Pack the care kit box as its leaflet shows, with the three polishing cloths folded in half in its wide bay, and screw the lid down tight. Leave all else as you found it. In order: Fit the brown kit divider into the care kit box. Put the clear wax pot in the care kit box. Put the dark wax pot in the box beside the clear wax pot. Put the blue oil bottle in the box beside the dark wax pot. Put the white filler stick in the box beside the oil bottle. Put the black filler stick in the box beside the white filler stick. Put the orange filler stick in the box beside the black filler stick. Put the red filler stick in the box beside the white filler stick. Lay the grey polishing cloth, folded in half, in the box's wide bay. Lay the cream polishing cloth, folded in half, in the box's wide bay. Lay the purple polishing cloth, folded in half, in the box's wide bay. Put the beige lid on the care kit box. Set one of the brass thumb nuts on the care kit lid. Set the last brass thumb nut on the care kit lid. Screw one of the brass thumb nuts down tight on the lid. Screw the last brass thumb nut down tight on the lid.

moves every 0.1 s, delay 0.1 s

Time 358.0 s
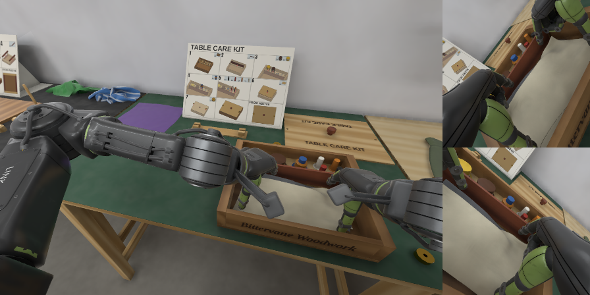C539 R563594314500599516518484597071t516488623i516605624m507544574r490540566l479539559e627556246 L520590323512598517429520432071t515512623i515394624m506457575r490459566l479461560e423552322

R499484500 L495480503498496500500
R498484501 L494485503497494500500e498488498
R497484501 L494488503496492500500e501488498
R497484502 L493490503495491500500
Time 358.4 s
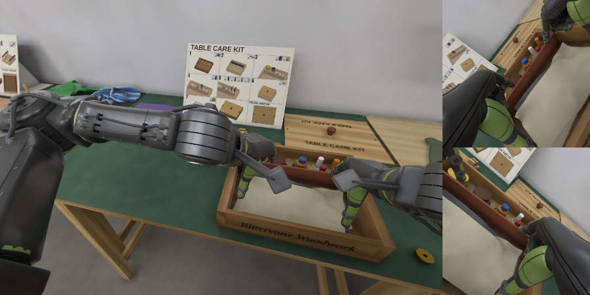C539 R563587314500599516518484597072t515488623i516605624m507544574r490540566l479539559e627553247 L518582324511598514434518427071t515512623i515394624m506457575r490459566l479461560e423547321

R495485502499500501500 L493490503495491499500
R493486502497500502500 L492490503496491500500
R492486502496500502500 L492490503496491500500
R492486502497500502500 L493491503495491500500
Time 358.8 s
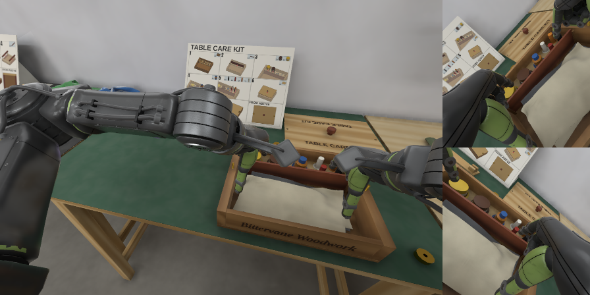C539 R561581315498599513518487598072t515488623i516605624m507544574r490540566l479539559e626550250 L515578325510599509445513417071t515512623i515394624m506457575r490459566l479461560e423543320

R491487503497500502500 L493491503495490500500
R491487503496500503500 L493490503496491500500
R491487502496500503500 L493490503496491500500
R492487502497500502500 L493491502496491500500
